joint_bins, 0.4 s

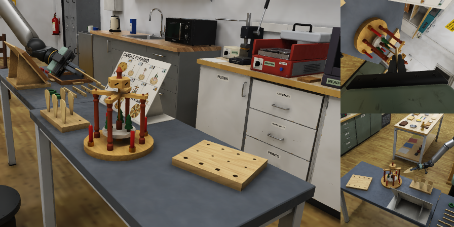R joints 80 29 24 118 1 -33 -140, 379 -558 239, 53 -77 -36, 66 11 74, 3. Torso joints 501. Base. Camera -87 -1744 494, 58 75 -31, 80 -60 5

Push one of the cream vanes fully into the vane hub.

112 157 124 113 165 60 119 0 128 128 128 128
